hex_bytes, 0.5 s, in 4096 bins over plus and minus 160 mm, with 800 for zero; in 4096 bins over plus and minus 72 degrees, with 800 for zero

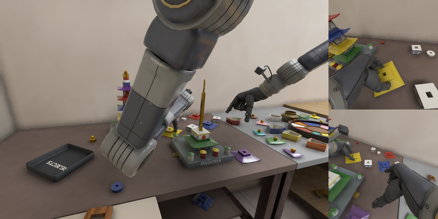R 310 212 634, -40 91 -11, -28 0 96, 71, tips 15 -12 123, 15 104 124, 6 44 74, -10 40 66, -21 39 60. L 28 312 710, 22 90 36, 84 1 -54, 31, tips 15 -15 125, 15 -78 126, 6 -44 74, -10 -40 67, -21 -39 60. Camera 334, 0 29 96, 100 -1 0

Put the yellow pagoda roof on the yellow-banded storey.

800800800800800800436800800800800800800800800800800800800800800800800800800800800800DFA80E7497E081186E7E98008007EC8017FB7ED7FE8017EF
